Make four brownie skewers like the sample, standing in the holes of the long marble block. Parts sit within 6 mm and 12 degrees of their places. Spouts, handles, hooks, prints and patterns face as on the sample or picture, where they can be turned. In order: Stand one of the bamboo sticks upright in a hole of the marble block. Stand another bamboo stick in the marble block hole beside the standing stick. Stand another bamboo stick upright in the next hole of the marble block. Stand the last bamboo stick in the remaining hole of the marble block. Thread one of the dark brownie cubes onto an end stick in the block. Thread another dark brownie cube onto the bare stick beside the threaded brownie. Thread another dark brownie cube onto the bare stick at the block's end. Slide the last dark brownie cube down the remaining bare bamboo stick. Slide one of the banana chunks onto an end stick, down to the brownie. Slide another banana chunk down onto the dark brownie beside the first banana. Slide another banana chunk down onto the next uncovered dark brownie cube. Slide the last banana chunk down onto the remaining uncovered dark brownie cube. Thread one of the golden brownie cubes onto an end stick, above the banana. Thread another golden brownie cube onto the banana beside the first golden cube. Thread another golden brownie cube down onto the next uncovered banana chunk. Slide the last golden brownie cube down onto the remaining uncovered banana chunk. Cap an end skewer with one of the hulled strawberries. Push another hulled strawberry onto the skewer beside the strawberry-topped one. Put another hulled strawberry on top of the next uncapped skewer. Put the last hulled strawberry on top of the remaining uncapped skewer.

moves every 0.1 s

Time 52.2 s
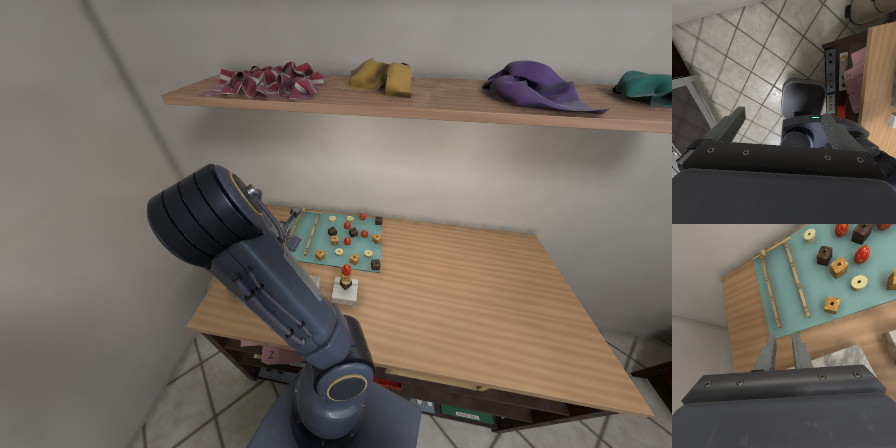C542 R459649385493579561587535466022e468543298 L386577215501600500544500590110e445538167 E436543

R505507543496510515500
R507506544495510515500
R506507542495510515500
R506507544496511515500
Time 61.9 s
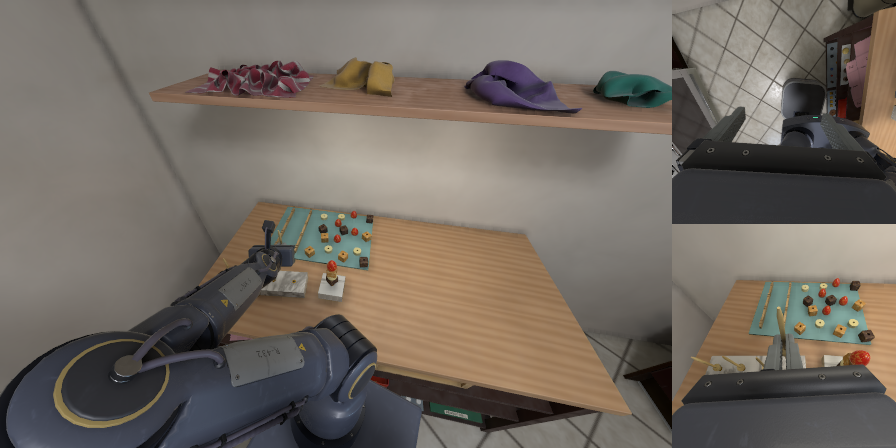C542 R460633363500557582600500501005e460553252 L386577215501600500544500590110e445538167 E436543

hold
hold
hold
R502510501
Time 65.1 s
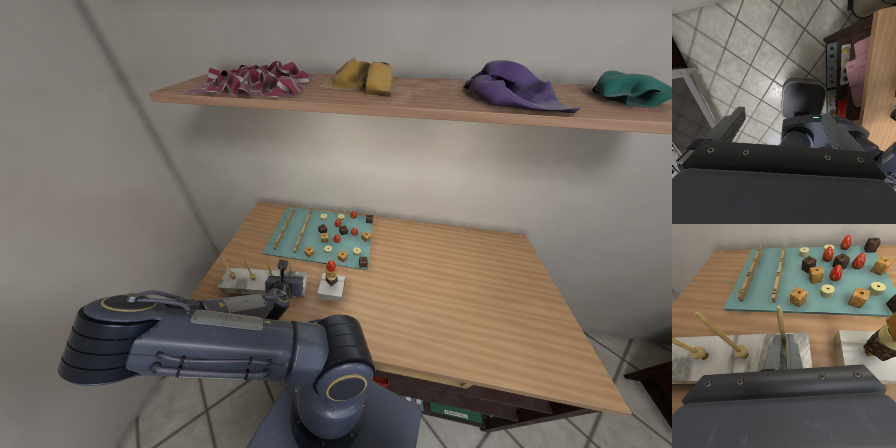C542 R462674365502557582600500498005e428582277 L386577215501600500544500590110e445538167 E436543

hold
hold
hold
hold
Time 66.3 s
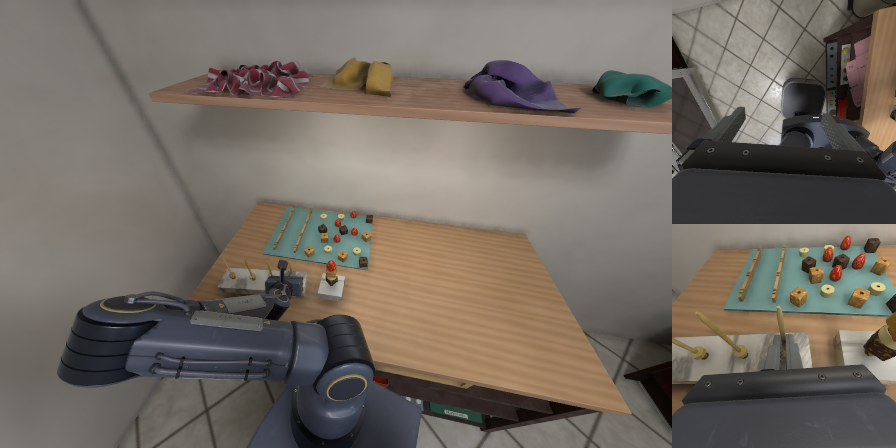C542 R462673365502557582600500498005e428582276 L386577215501600500544500590110e445538167 E436543

hold
hold
hold
hold
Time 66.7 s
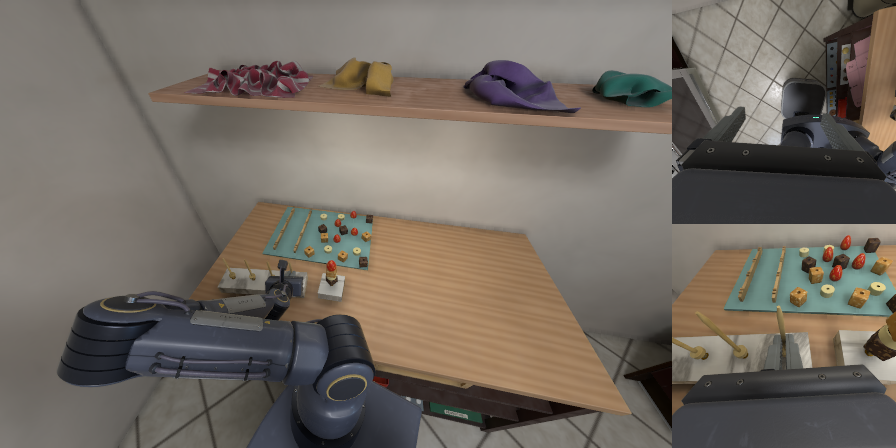C542 R462673365502557582600500498005e428582277 L386577215501600500544500590110e445538167 E436543

hold
R501500500500500500517
hold
hold
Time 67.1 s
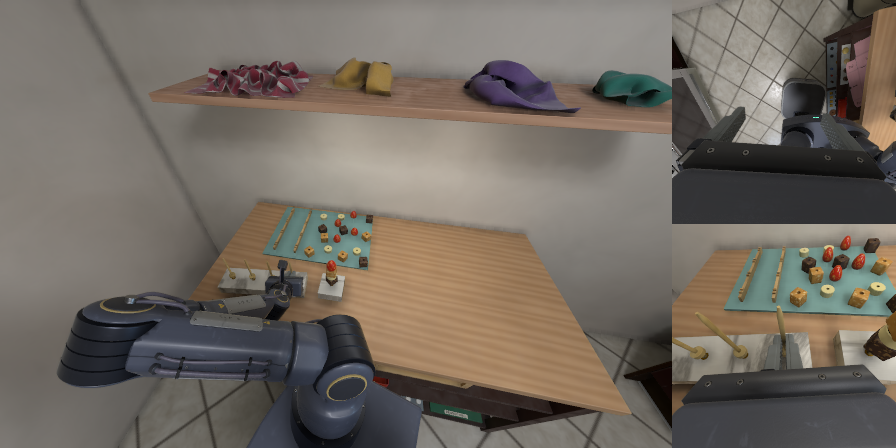C542 R462673365502557582600500498005e428582276 L386577215501600500544500590110e445538167 E436543

hold
hold
hold
R501497500
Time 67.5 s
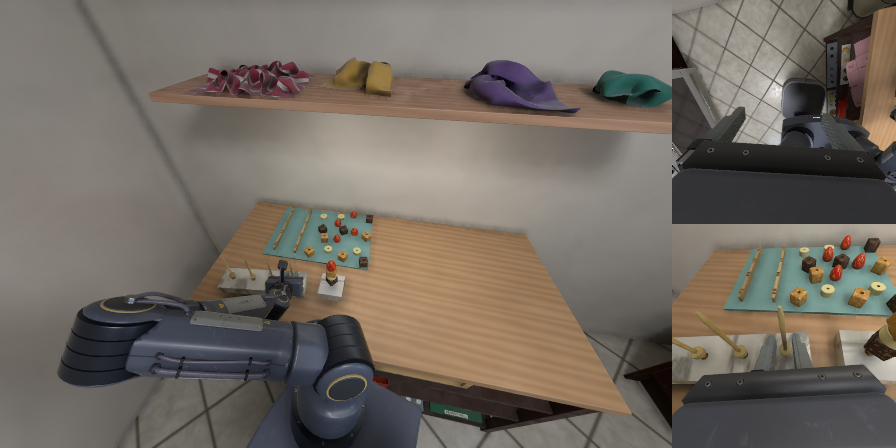C542 R462674365502557582600500498022e428582276 L386577215501600500544500590110e445538167 E436543

R501488497
R501477494499499500518
R501466493
R501458493500500500500
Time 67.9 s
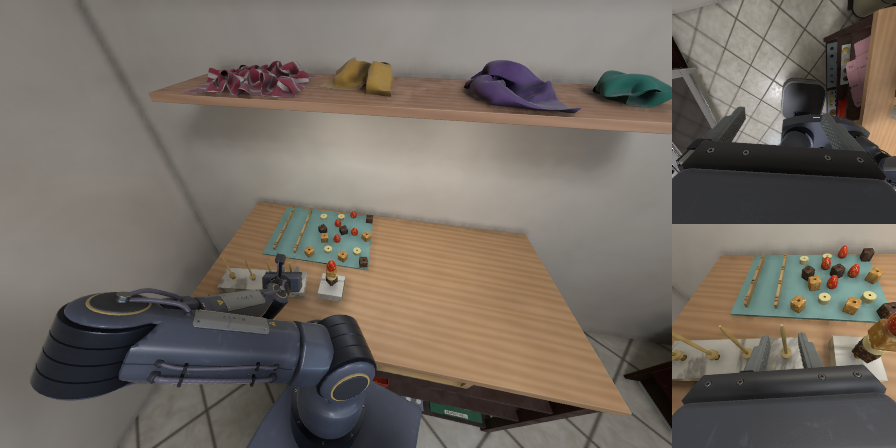C542 R462662362501558582600500499040e434572272 L386577215501600500544500590110e445538167 E436543

R501451493
R503449496
R507456507499503501500
R510468518498505502500
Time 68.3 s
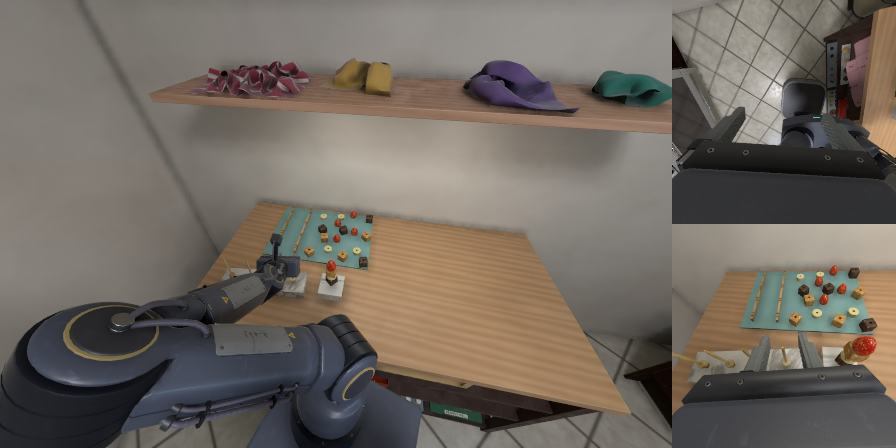C542 R464643363502559581600501496040e451556260 L386577215501600500544500590110e445538168 E436543

R510486527496510503500
R512501532494514503500
R514511540493515504500
R515515546492514504500
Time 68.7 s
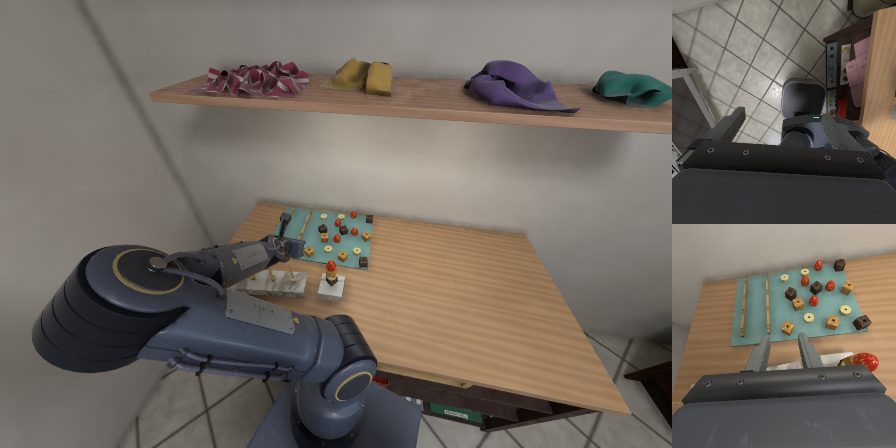C542 R469644378514567573597504477040e451553274 L386577215501600500544500590110e445538167 E436543

R517516550492514504500
R517515551493515504500
R516515549493514504500
R516515549493514505500
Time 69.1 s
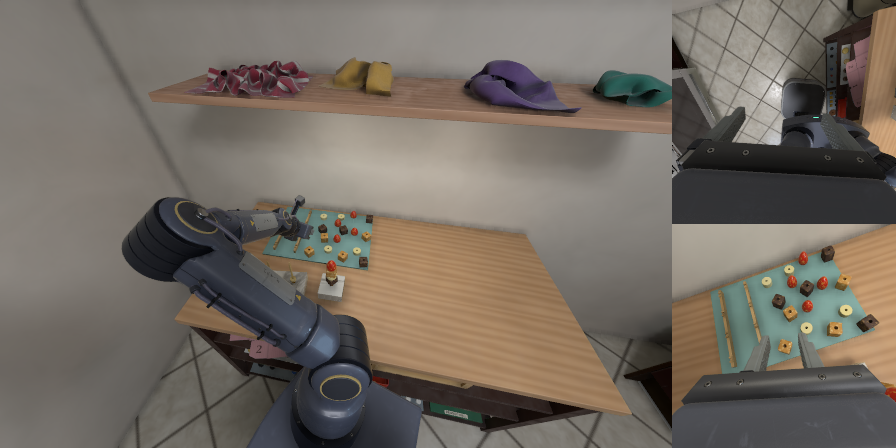C542 R475651400525575561590506456040e448558300 L386577215501600500544500590110e445538167 E436543

R516515548493515505500
R515514544492515504500
R512512534492515504500
R509511526493515505500
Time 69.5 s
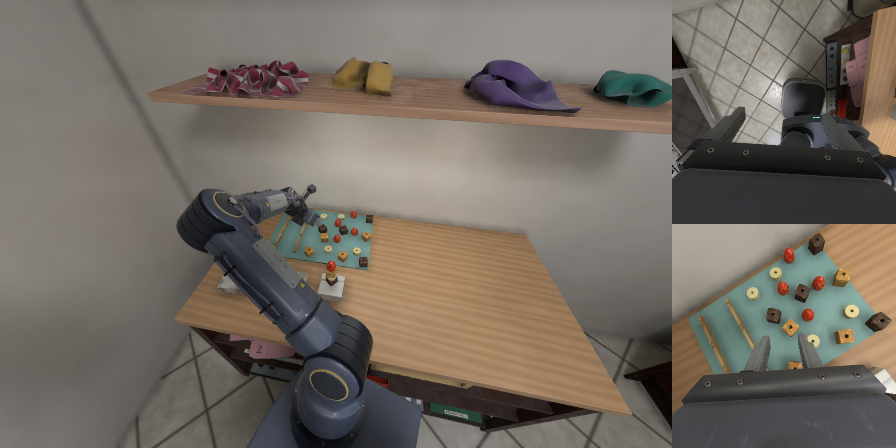C542 R481657417532583545577505436040e448569321 L386577214501600500544500590110e445538167 E436543

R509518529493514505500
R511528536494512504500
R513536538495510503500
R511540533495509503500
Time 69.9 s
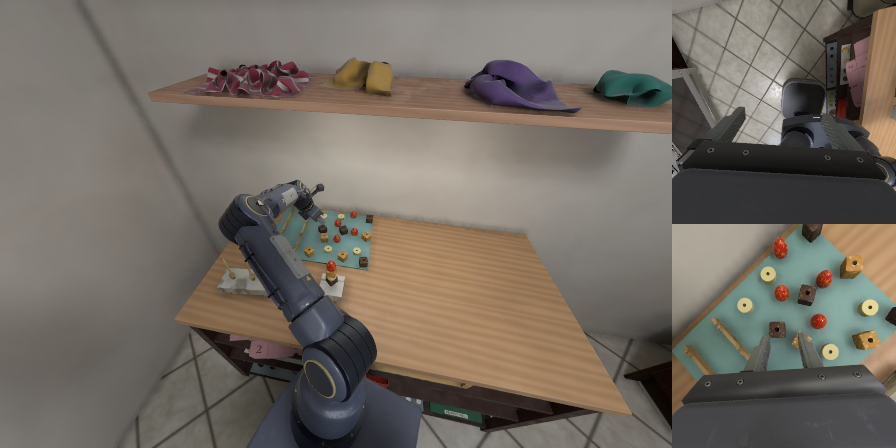C542 R485670431535589531564502423040e453585340 L386577214501600500544500590110e445538167 E436543

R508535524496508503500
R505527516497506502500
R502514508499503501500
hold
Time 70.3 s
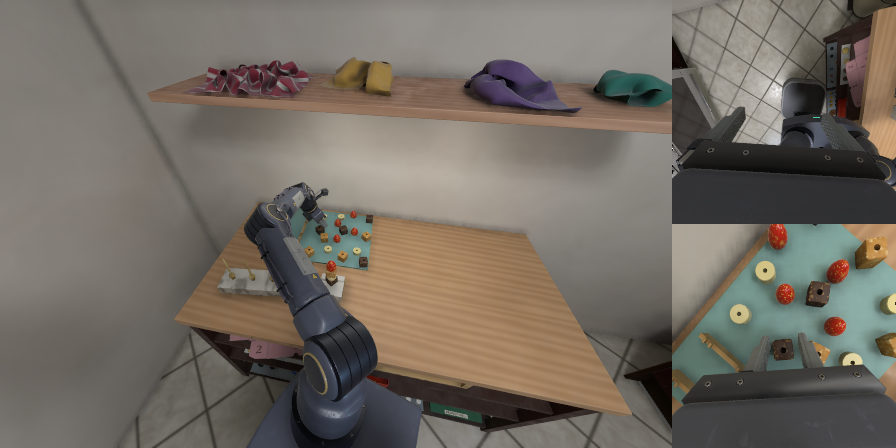C542 R487680438535591524558500418040e459599350 L386577214501600500544500590110e445538166 E436543

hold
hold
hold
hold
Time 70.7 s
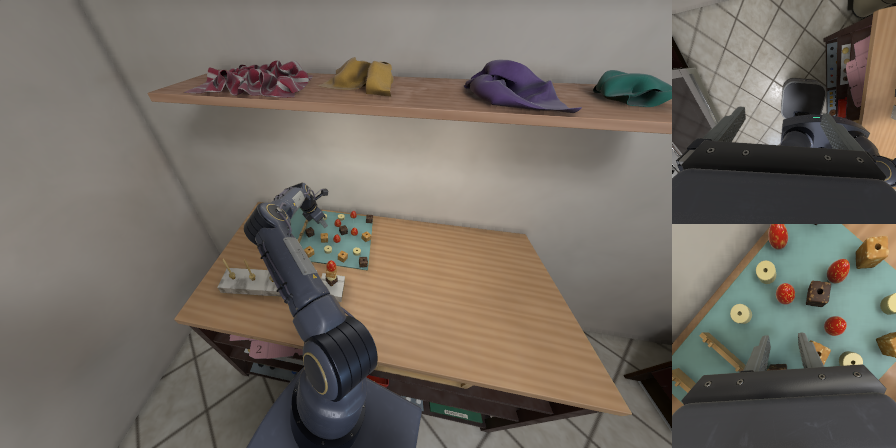C542 R487680438535591525558500419040e459599350 L386577214501600500544500590110e445538167 E436543

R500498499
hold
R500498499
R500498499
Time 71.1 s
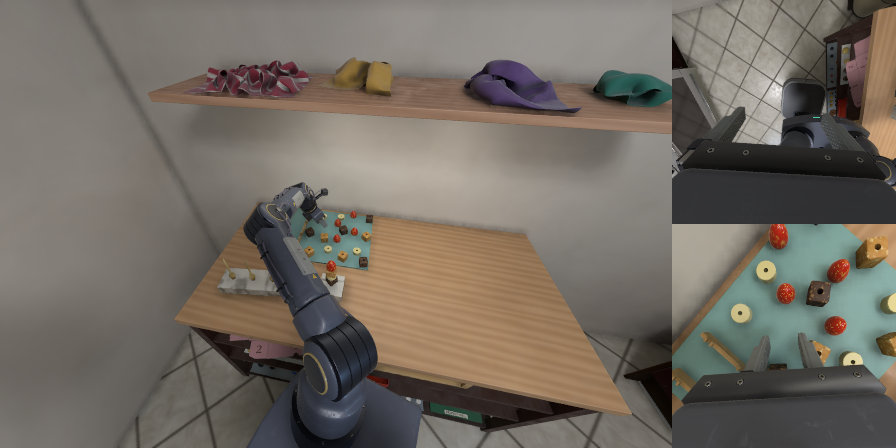C542 R487680438535591525558500419040e459599350 L386577214501600500544500590110e445538167 E436543

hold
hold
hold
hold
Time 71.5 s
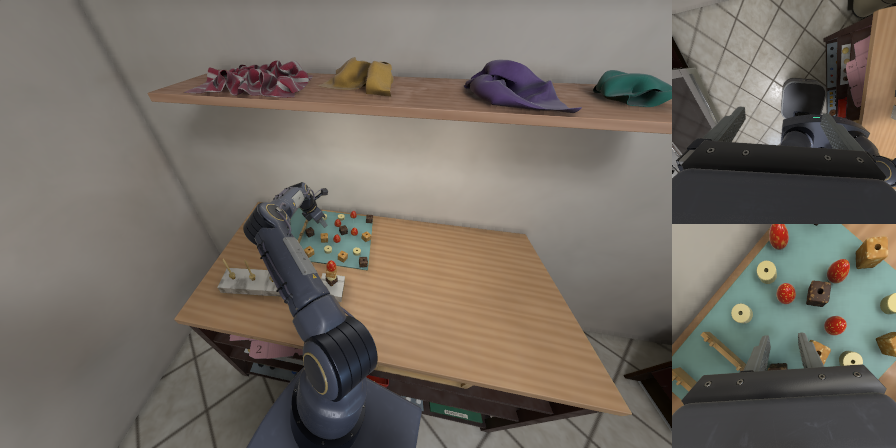C542 R486680438535591525558500419040e459599350 L386577214501600500544500590110e445538167 E436543

R489499494500501500497
R477499490
R468500487500501500500
R467503487500502500500
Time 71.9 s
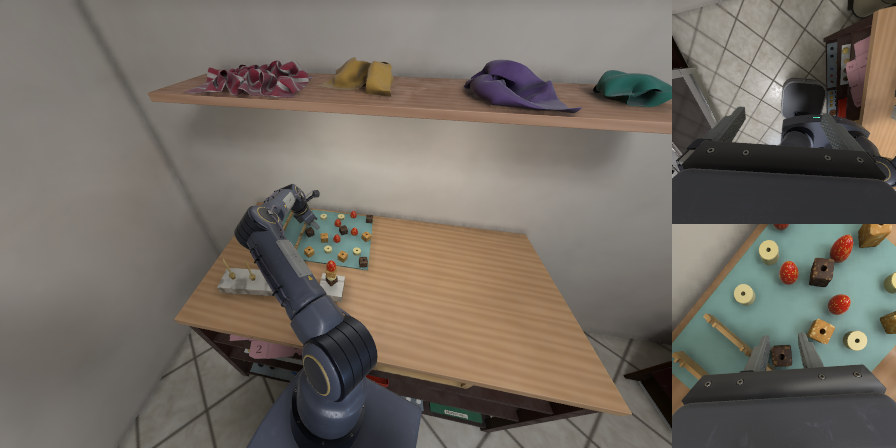C542 R478680434535591524557500418040e454599347 L386577214501600500544500590110e445538167 E436543

R477512490
R490520495
R499522499
R501520499
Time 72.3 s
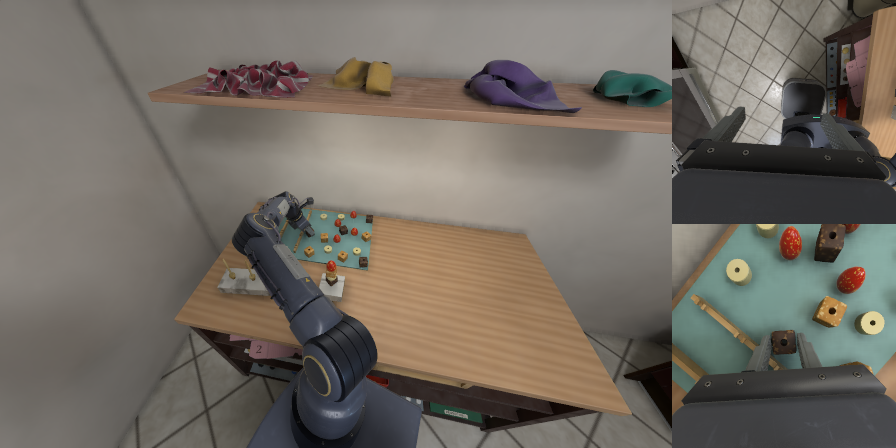C542 R472688432535590524556500417037e451604346 L386577214501600500544500590110e445538167 E436543

R500511499
hold
hold
R501499499500500500489
R501499499
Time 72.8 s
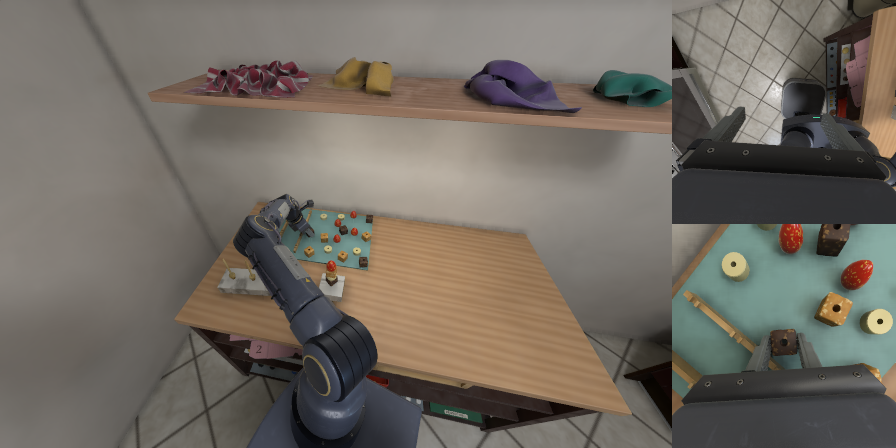C542 R472690432535591524556500417037e452606346 L386577214501600500544500590110e445538167 E436543

hold
hold
R501496499
R500485498
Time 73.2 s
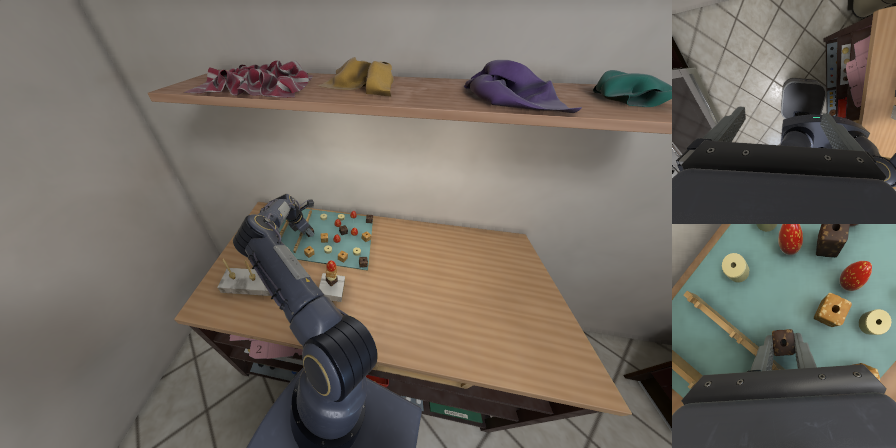C542 R472689432535591524556500417028e452606346 L386577214501600500544500590110e445538167 E436543

R496473495
R485467485500499500500
R475469474500498500500
R467474468500498500500e477476467
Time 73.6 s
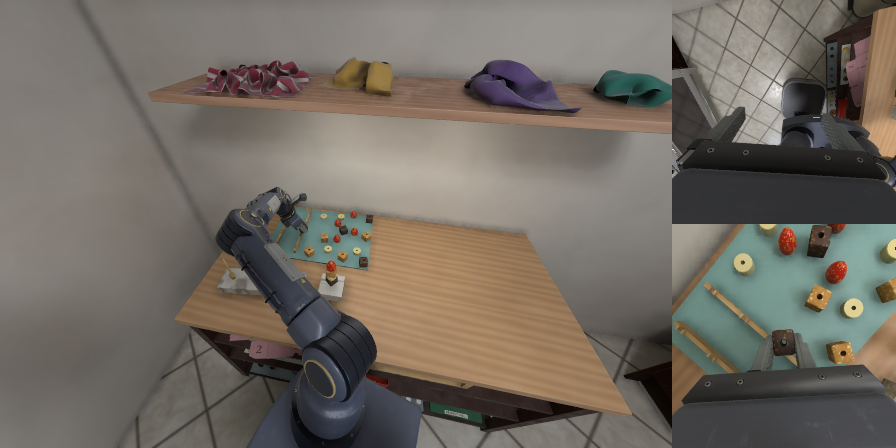C542 R464677425535591525558500418028e447596339 L386577214501600500544500590110e445538167 E436543

R464478465500498500500e477480465
R463481464500498500500e479483464
R464481463500498500500
R463481463500498500500
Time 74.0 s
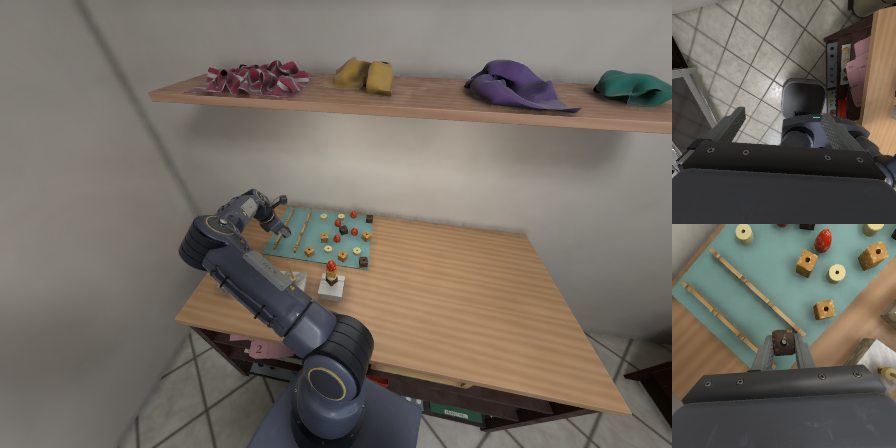C542 R448669410534591526560500420028e438587324 L386577214501600500544500590110e445538167 E436543

R463481463500497500500
R463482464
R463482464500498500500
R464482464499498500500
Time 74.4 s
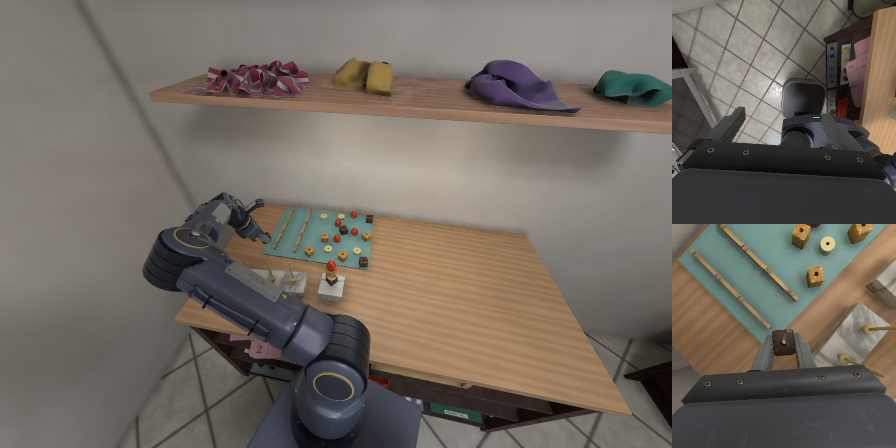C542 R432661394532591527563501423028e434581309 L386577214501600500544500590110e445538167 E436543

R464481463499497500500e492494468
R464481464
R464482464500498500500
R464482465500498500500
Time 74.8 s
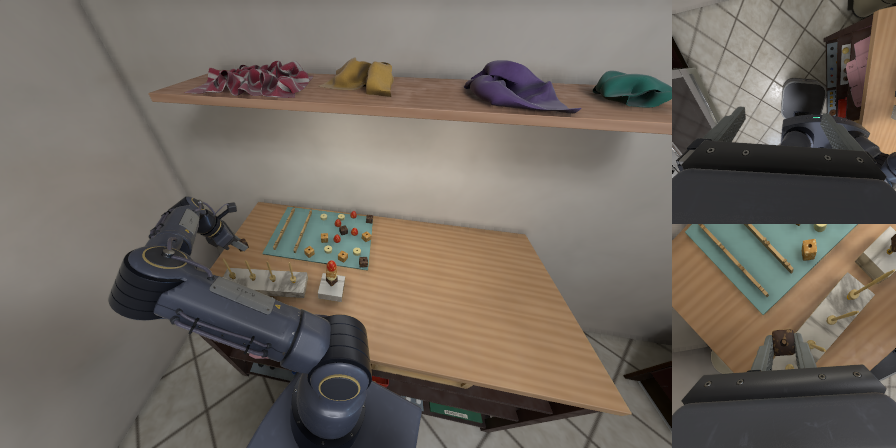C542 R417653379532591528566500425028e431579296 L386577214501600500544500590110e446538167 E436543

R465482466500498500500
R471485472500498500500
R480490479500498500500
R490495489
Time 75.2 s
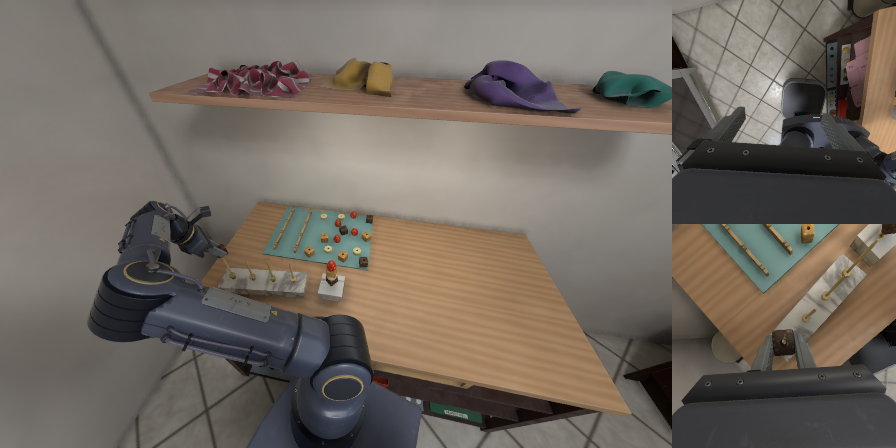C542 R405648368531590529568500427028e431578288 L386577215501600500544500590110e446538167 E436543

hold
hold
hold
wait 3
R502500501
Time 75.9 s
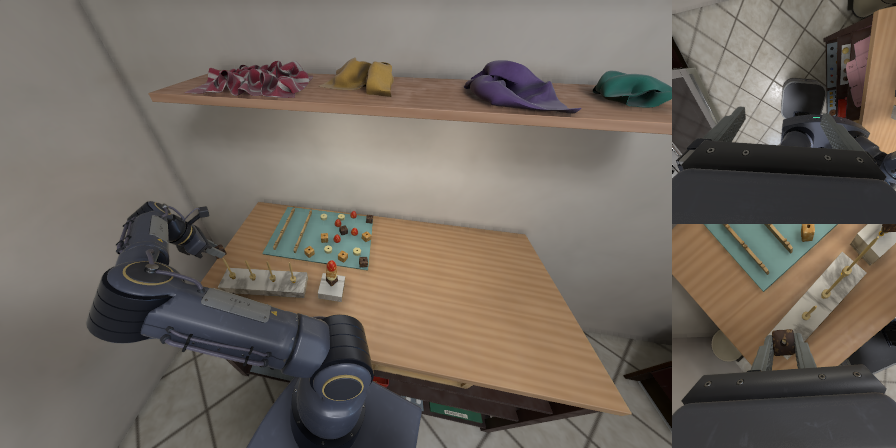C542 R405648368531591529568500427028e431578288 L386577214501600500544500590110e446538167 E436543

hold
hold
hold
R500505499
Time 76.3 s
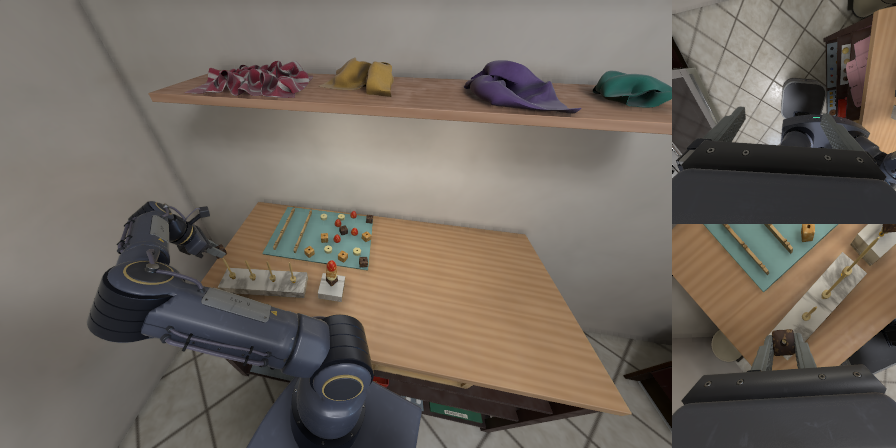C542 R405648368531591529568500427028e431578288 L386577214501600500544500590110e446538167 E436543

R500511499
R500513499
R501511499
R501509500
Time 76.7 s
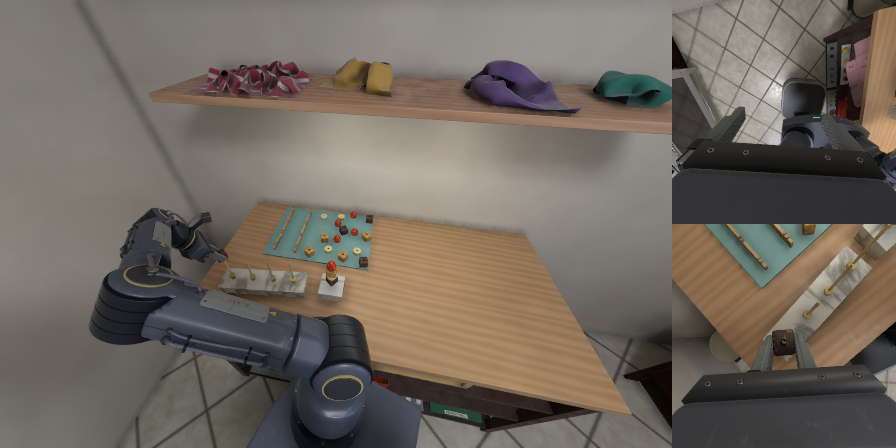C542 R405653368531591529568500427028e430580288 L386577214501600500544500590110e446538167 E436543

R501509500
R501508500
R501507500
hold
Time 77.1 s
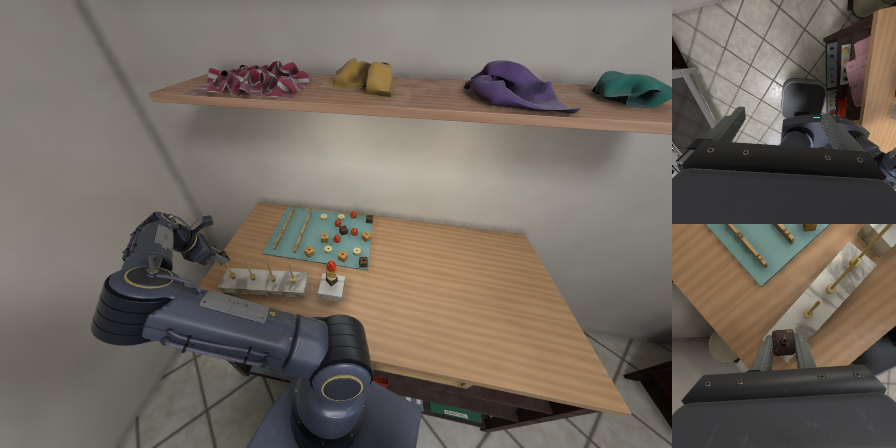C542 R405656368531590529568501427028e429581289 L386577215501600500544500590110e445538167 E436543

hold
hold
R502513500
R502524500e494514501
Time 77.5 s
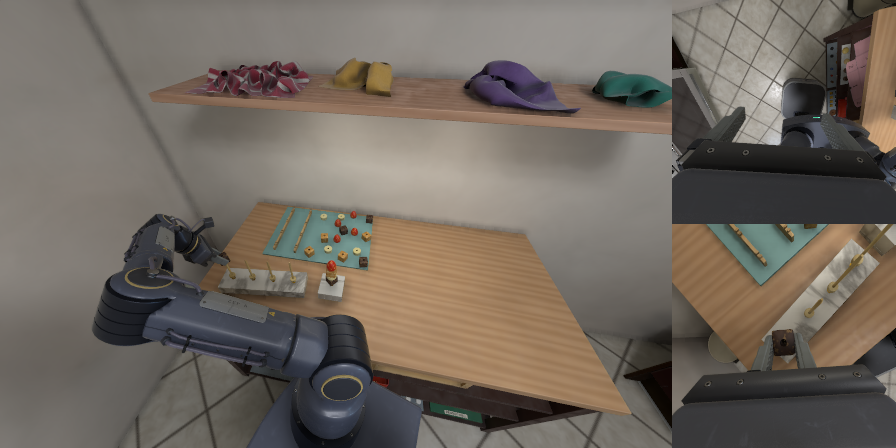C542 R404660368531590529568501427028e428582289 L386577215501600500544500590110e445538167 E436543

R502530500e492519501
R502531500
R502532500
R502531500
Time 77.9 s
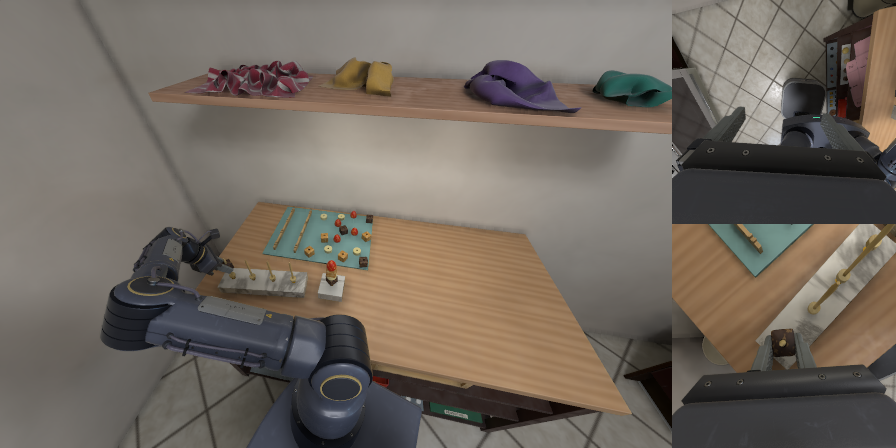C542 R405672368531590529568500427028e426589289 L386577215501600500544500590110e445538167 E436543

R502526500
R502518499
R502510499
hold
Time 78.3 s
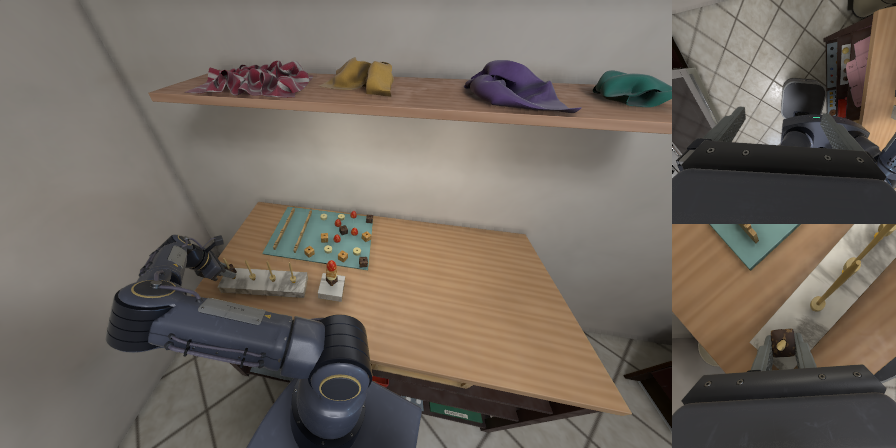C542 R405678368531590529568500427028e424593290 L386577215501600500544500590110e445538167 E436543

R501502500
hold
hold
hold
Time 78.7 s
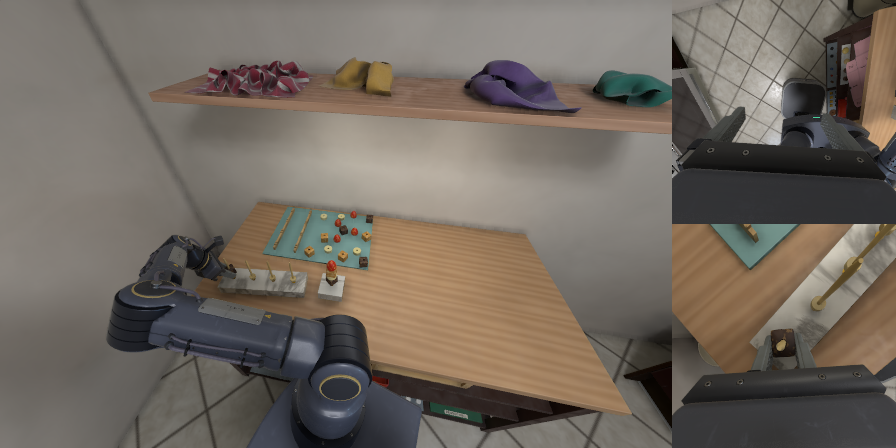C542 R405678368531590529568500427028e424593290 L386577215501600500544500590110e445538167 E436543

hold
hold
hold
hold
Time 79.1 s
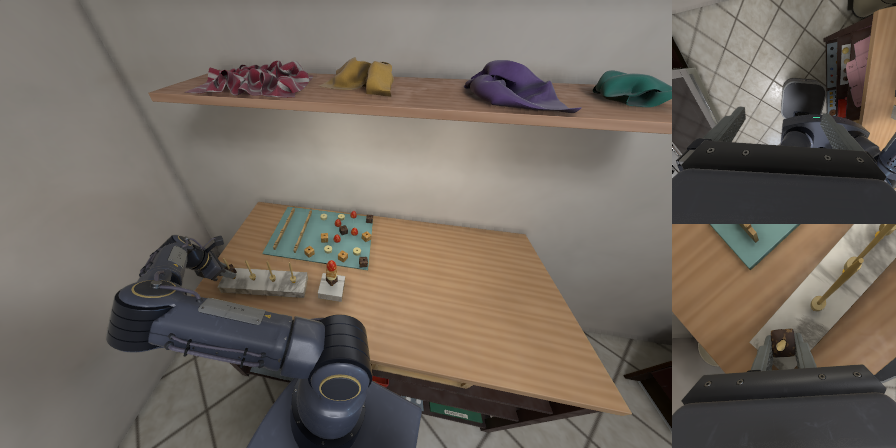C542 R405678368531590529568500427028e424593290 L386577215501600500544500590110e445538167 E436543

R501501500500500500512
hold
hold
hold
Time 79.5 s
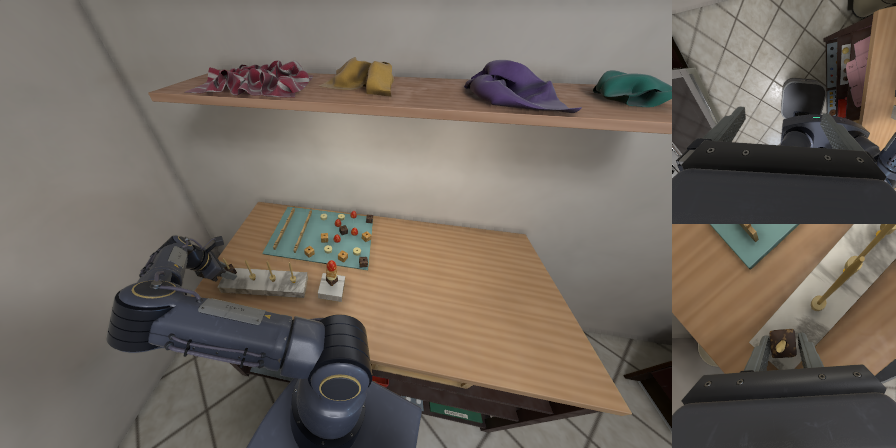C542 R405679368531590529568500427040e424593290 L386577214501600500544500590110e446538167 E436543

R501498500499500501500
R501495500497500504500
R501491500494500507500
R501488499490500510500
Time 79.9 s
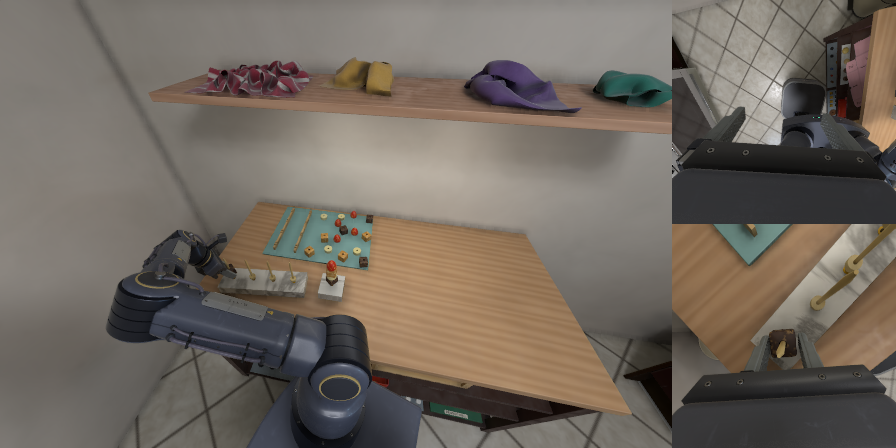C542 R405676368525594523568500427040e426589292 L386577214501600500544500590110e446538167 E436543

R501485499488500513500
R500484499488500513500
R500485499488500513500
R501486499489500511500
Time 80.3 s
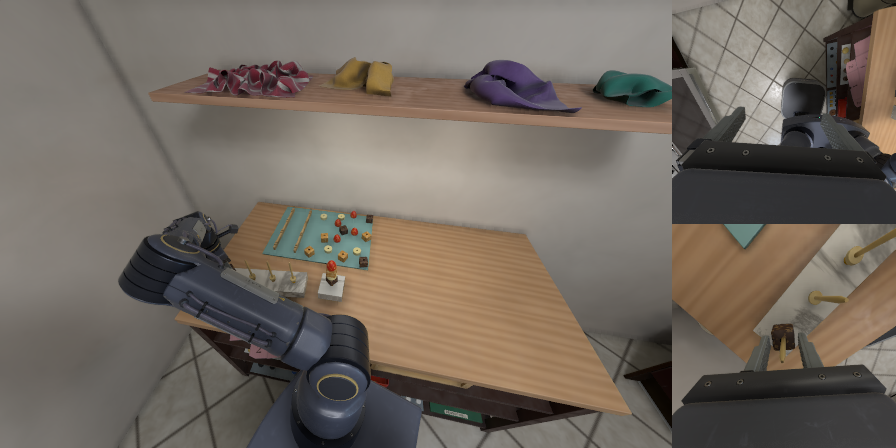C542 R405670367506600506568500427040e433577301 L386577214501600500544500590110e446538167 E436543

R501489500492500508500
R500494499496500505500
hold
hold
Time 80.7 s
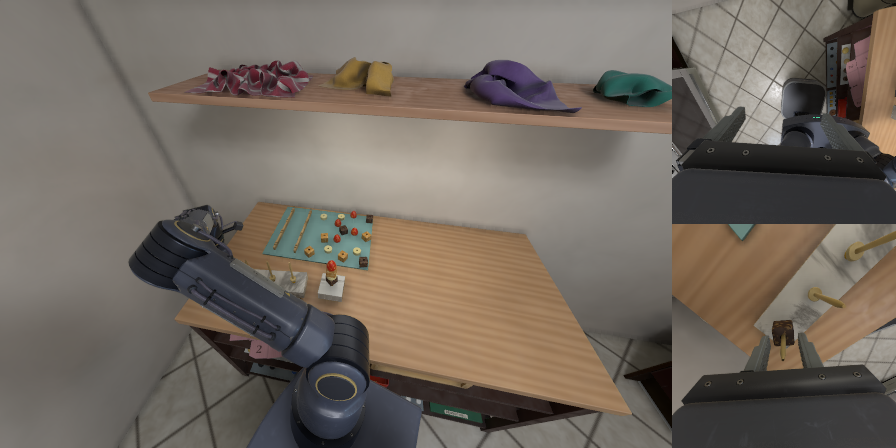C542 R405668367500600500568500427040e437573305 L386577214501600500544500590110e445538167 E436543

R501499500500500500473
R501499500
hold
hold
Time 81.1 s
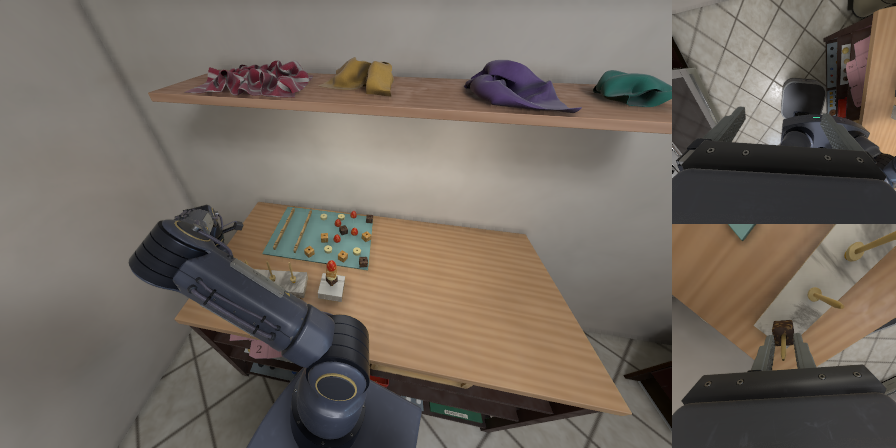C542 R405668367500600500568500427020e437573305 L386577214501600500544500590110e445538167 E436543

hold
hold
hold
R501504500
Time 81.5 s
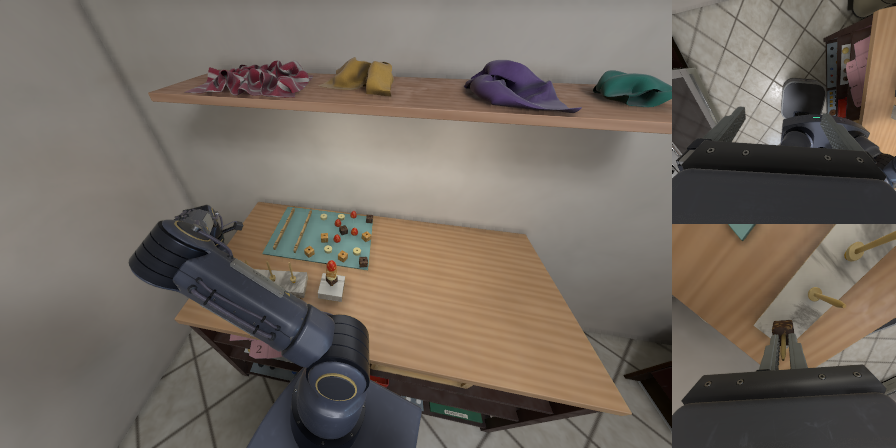C542 R405668367500600500568500427013e437573305 L386577214501600500544500590110e445538167 E436543

R501509500
R501511500
R501510500
R501507500
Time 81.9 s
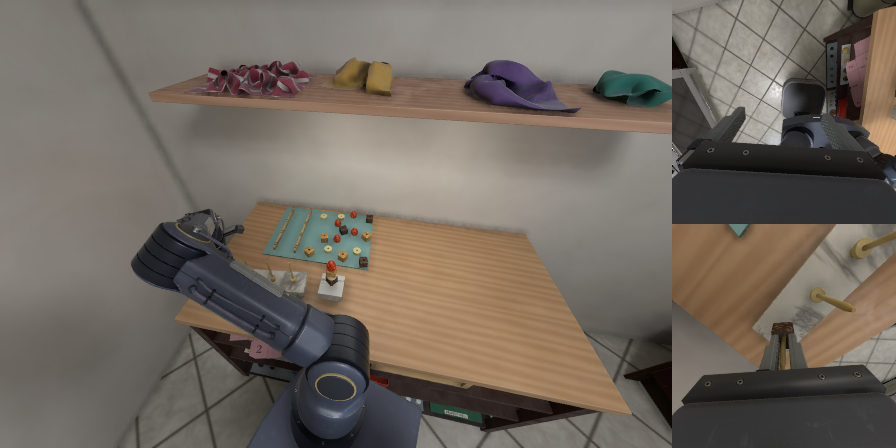C542 R404672367500600500568500427013e436575306 L386577215501600500544500590110e445538167 E436543

hold
hold
R501498500
R503496501
R510494507
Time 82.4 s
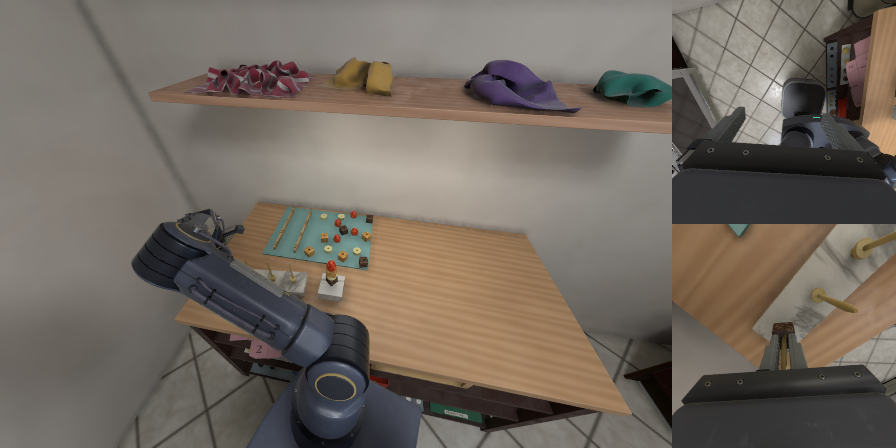C542 R405672368500600500568500427013e436575306 L386577214501600500544500590110e445538167 E436543

R518493514500500500527e505497509
R523493520e506498513
R527495522e508497515
R531498522500498500500e510497517
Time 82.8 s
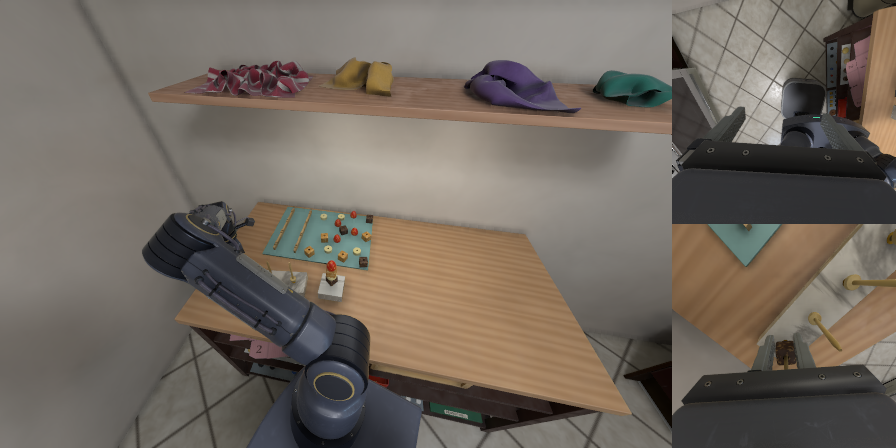C542 R413670375500600500568500427034e439573311 L386577214501600500544500590110e445538167 E436543

R533500521501494500500e511496517
R531502518502489500500e511496515
R531502518502485500500
R537504521502484499500
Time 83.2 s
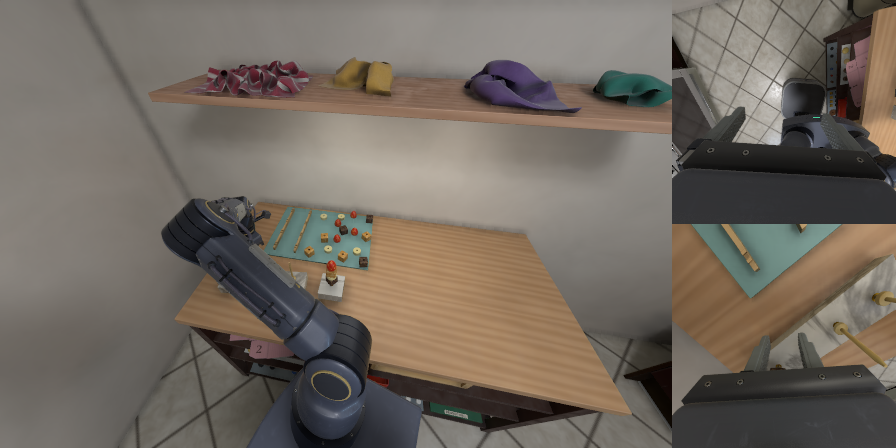C542 R427670384500600502578501437040e444571318 L386577214501600500544500590110e445538167 E436543

R543504526503484499500
R546504527503484500500
R547504527503484500500
R548504528503484499500
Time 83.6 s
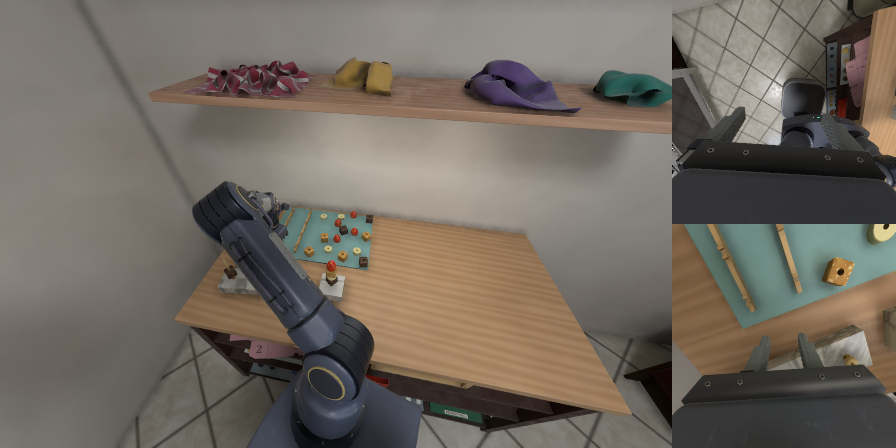C542 R446672395500600506591503458040e454569328 L386577214501600500544500590110e445538167 E436543

R545504527502484499500
R546504527502484499500e523504524
R547505527503484499500e524506524
R545504527503484500500e527506523
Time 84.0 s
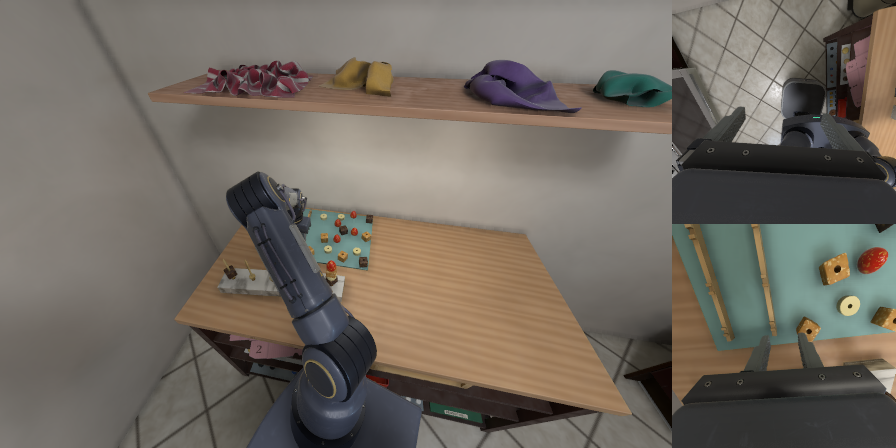C542 R465675407499600509598502481040e464570339 L386577214501600500544500590110e445538167 E436543

R546504527503484500500e529508523
R546504527503484499500
R546504527503484499500
R546504527502484500500
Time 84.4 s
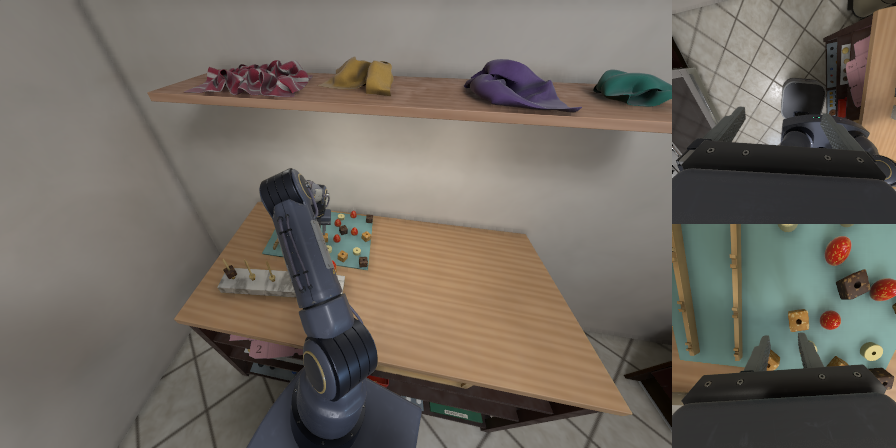C542 R485677420497599513600502505040e477574348 L386577214501600500544500590110e445538167 E436543

R546504526502484500500
R546504526503484499500
R543504525503485499500
R535503520503488500500
